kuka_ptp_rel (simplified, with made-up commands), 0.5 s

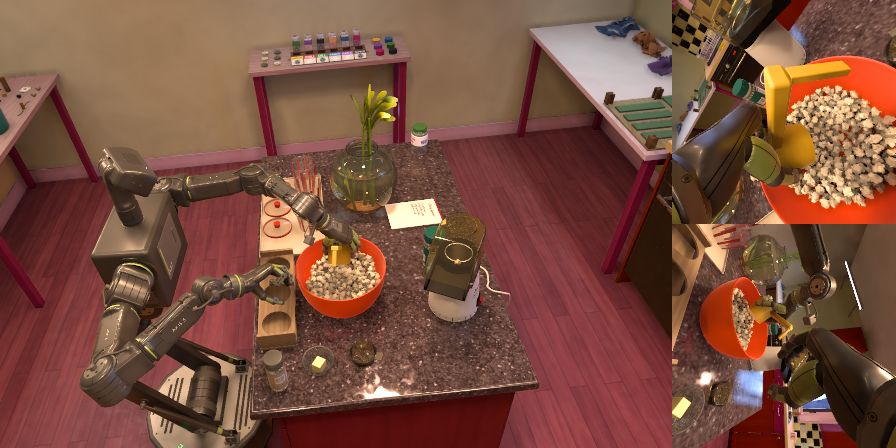R joints 143 78 -123 128 85 -36 -19, 472 -236 1198, 71 -7 -70, 34 91 25, 42, tips 15 19 124, 24 75 125, 6 76 125, -10 40 66, -21 39 59. L joints 96 4 -81 60 61 -87 47, 620 4 1094, -9 17 -98, -99 7 10, 68, tips 16 -7 125, 21 -89 126, 4 -90 126, -13 -91 121, -28 -85 109. Torso joints 450. Base. Camera 671 -1177 2267, -3 75 -66, 100 -2 -7

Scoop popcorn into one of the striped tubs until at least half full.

R: PTP_REL {A1 0.01, A2 0.05, A3 0.00, A4 0.01, A5 0.03, A6 -0.01, A7 -0.05}
R: GRIP(42.2)
L: PTP_REL {A1 2.58, A2 -1.68, A3 -2.57, A4 -1.27, A5 -1.71, A6 -3.18, A7 -5.05}
L: GRIP(52.7)
